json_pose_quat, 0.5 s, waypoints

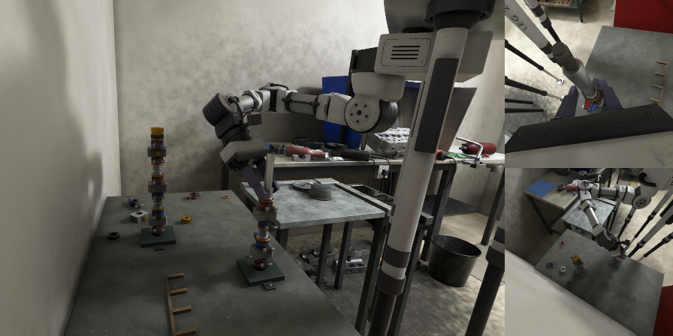R 396 276 971, -70 12 -71, 17 99 -1, 41. Base. Camera 159 811 1167, 45 -86 -25, -88 -48 8
{"arm": {"position": [0.396, 0.276, 0.971], "rotation": [0.382, -0.080, -0.920, -0.030], "gripper": 0.041}, "base": [0.000, 0.000, 0.000]}

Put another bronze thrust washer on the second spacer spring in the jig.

{"arm": {"position": [0.437, 0.267, 1.006], "rotation": [0.382, -0.084, -0.920, -0.033], "gripper": 0.044}}
